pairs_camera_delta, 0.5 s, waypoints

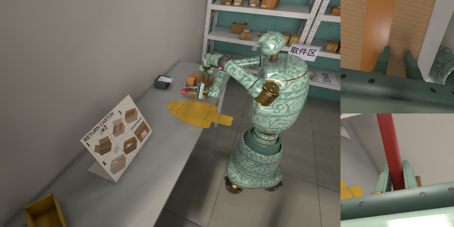R 110 -171 1413, -99 -9 -10, 12 -93 -36, 22. L 298 -293 1695, 8 56 83, 91 29 -28, 30. Base. Camera 1725, 0 -77 -63

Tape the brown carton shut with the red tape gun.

R: position x=-6 y=+20 z=-2 rotation rx=+3.4 ry=+0.8 rz=-1.2 grip=-22 | L: position x=+0 y=+4 z=+4 rotation rx=+0.1 ry=-0.1 rz=+0.0 | base forward=+0 left=+0 turn_left=+0.0
